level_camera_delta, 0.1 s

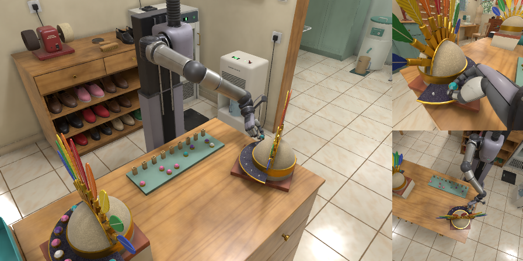R 286 750 991, 62 71 -35, -49 0 -87, 8, tips 13 25 104, 13 55 105, 5 37 56, -9 35 49. Base. Camera 839, -1 58 81, 100 1 0

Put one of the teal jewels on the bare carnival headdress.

R539508496500509500492t501510497i502491497m500500499r500501498
